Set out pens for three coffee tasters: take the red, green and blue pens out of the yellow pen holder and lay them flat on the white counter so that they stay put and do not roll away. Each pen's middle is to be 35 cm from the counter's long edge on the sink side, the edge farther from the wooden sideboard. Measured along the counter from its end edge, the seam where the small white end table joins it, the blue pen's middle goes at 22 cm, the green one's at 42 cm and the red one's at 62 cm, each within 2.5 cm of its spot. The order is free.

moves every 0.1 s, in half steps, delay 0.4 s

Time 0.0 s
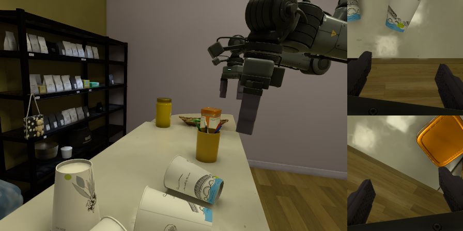C511 R561524482497599490456507589094e650482494 L537524362493600504537498593094e628484375

hold
B505500500
B516500500
B531500500
B544500500
B552500500
B555500500
B552500500
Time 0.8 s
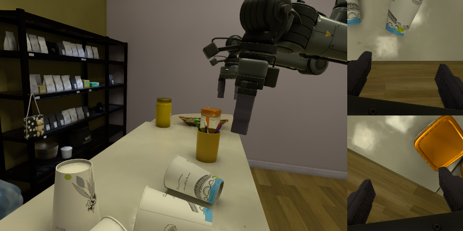C511 R557525483497599490456507589094e647482495 L533525363494600504537498593094e625484376

B545500500
B533500500
B518500500
hold
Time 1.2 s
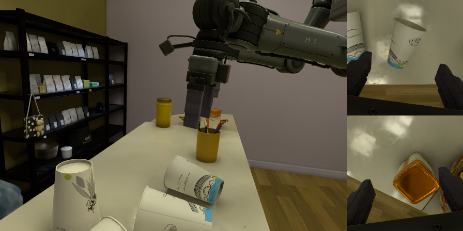C511 R533524488497599490456507589094e626482500 L510524368493600505537498593094e604484380

hold
hold
hold
hold
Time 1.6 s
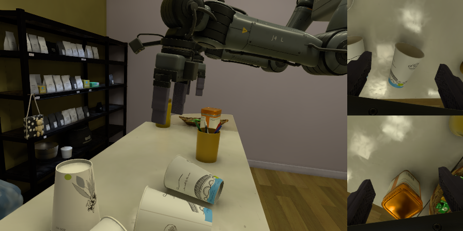C511 R521524490497599490456507589094e610482503 L497524370493600504537498593094e588484383

hold
hold
L500500500500504500500
L501500502498510501500
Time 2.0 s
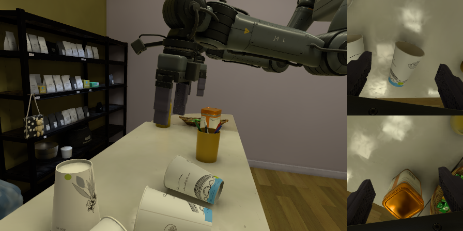C511 R522524490497599490456507589094e611482503 L498524370493600504537498593094e589484383

L503498505496518501500
L507498506496528501500
L506498508495536503500
L507498512493542502500
L508498515491550504500
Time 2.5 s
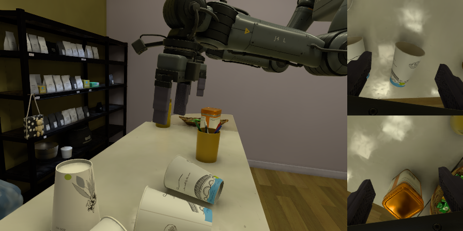C511 R522524490497599490456507589094e611482503 L498524371493600504542500591094e589484383

L510496515491558504500
L514498518489564501500
L515496523487570503500e521506491
L516496525487576503500
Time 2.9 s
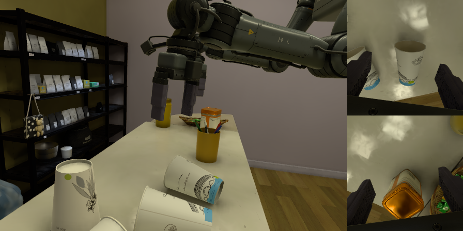C511 R522524490497599490456507589094e611482503 L500524373492600501567505574094e592485383

L520494526485580500500
L521494530484586500500
L522494533484590500500e528508495
L526494536482592497500e531508494
